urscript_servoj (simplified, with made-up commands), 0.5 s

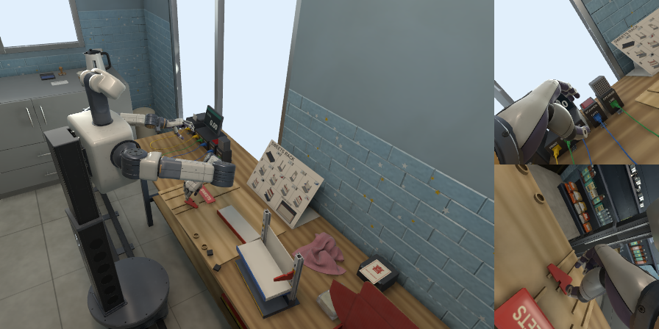R joints 80 39 -110 101 118 -81 -143, 363 -140 69, -8 30 -95, -98 -19 2, 26, tips 15 19 124, 15 75 125, 6 44 74, -10 40 66, -21 39 60. L joints 25 64 -41 112 25 -16 44, 588 239 191, 53 -31 -79, -73 31 -61, 64, tips 15 -7 124, 24 -86 126, 6 -87 125, -10 -40 66, -22 -39 60. Torso joints 744. Base. Camera -315 -1251 1176, 57 60 -57, 75 -66 6
right: servoj([1.4038, 0.6738, -1.9208, 1.7549, 2.0557, -1.4065, -2.5024])
right: rq_move(187)
right: set_thumb([0.015, 0.019, 0.124])
right: set_index([0.015, 0.075, 0.125])
right: set_middle([0.006, 0.044, 0.074])
right: set_ring([-0.010, 0.040, 0.066])
right: set_little([-0.021, 0.039, 0.060])
left: servoj([0.4436, 1.1229, -0.7213, 1.9614, 0.4345, -0.2854, 0.7697])
left: rq_move(84)
left: set_thumb([0.015, -0.007, 0.124])
left: set_index([0.024, -0.086, 0.126])
left: set_middle([0.006, -0.087, 0.125])
left: set_ring([-0.010, -0.040, 0.066])
left: set_little([-0.022, -0.039, 0.060])
set_torso([0.744])
set_base([0.000, 0.000, 0.0000])

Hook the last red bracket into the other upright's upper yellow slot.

right: servoj([1.3359, 0.6496, -1.9298, 1.6946, 2.0134, -1.3764, -2.5392])
right: set_middle([0.006, 0.044, 0.073])
left: set_little([-0.021, -0.039, 0.060])
set_base([0.000, 0.000, 0.0001])
